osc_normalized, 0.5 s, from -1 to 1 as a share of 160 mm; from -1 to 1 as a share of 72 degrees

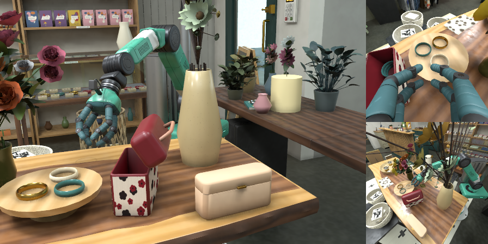R 147 -722 150, 15 -70 -69, -98 -22 0, 15, tips 18 -16 146, 18 15 147, -18 15 146, -18 -15 146. Camera 830 -1392 443, -49 83 -26, 86 50 -3

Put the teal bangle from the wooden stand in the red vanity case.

[0.049, -0.617, -0.103, -0.096, -0.022, 0.000, 0.76, 0.000, 0.000, 0.000, 0.000, 0.000, 0.000, 0.000, 0.000, 0.000, 0.000, 0.000, 0.000]
